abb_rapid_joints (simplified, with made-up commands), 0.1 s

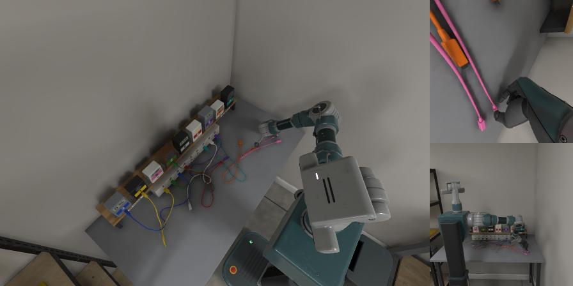R joints 70 72 -119 82 39 -58 48, 370 -592 19, -53 -53 -66, 85 -38 -38, 11, tips 13 28 125, 15 63 125, 6 44 74, -10 40 66, -21 39 59. Torso joints 812. Base. Camera 174 254 1119, 34 -43 -83, -79 -62 0
MoveAbsJ [69.7,71.6,-119.3,81.8,39.0,-57.7,47.9], v10, fine, tool0;
g_MoveTo 10.5;
Set_thumb [12.7,27.9,124.6];
Set_index [15.2,63.1,125.3];
Set_middle [6.5,43.8,74.5];
Set_ring [-9.9,40.2,66.2];
Set_little [-21.4,39.1,59.5];
Set_torso [811.6];
Set_base [0.0,0.0,0.0];

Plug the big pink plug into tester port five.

MoveAbsJ [68.3,73.2,-119.2,85.1,32.7,-58.0,55.0], v150, fine, tool0;
g_MoveTo 8.8;
Set_thumb [16.6,30.4,124.5];
Set_index [15.3,63.3,125.4];
Set_middle [6.4,43.7,74.9];
Set_ring [-9.2,40.4,66.2];
Set_little [-21.3,39.1,60.0];
Set_base [0.0,0.1,0.0];
